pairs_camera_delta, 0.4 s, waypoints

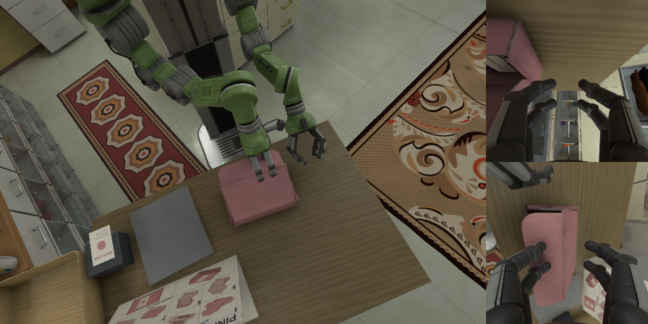R 56 15 729, 26 68 68, 25 63 -73, 59, tips 18 -39 147, 18 35 147, -18 36 147, -18 -35 146. L 217 -19 820, 34 89 31, 93 -36 1, 33, tips 19 25 147, 18 -25 146, -18 -25 146, -18 25 146. Base. Camera 1771, -13 -37 -92

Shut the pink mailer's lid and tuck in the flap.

R: position x=-1 y=+1 z=+1 rotation rx=-0.1 ry=-0.2 rz=+0.1 grip=-2 thumb thumb_x=+0 thumb_y=+3 thumb_z=-1 index index_x=+0 index_y=+0 index_z=+0 middle middle_x=+0 middle_y=+0 middle_z=+0 ring ring_x=+0 ring_y=+0 ring_z=+0 | L: position x=+0 y=+0 z=+0 rotation rx=+0.9 ry=-0.5 rz=+0.4 index index_x=+0 index_y=+0 index_z=+0 middle middle_x=+0 middle_y=+0 middle_z=+0 ring ring_x=+0 ring_y=+0 ring_z=+0 | base forward=+0 left=+0 turn_left=+0.0
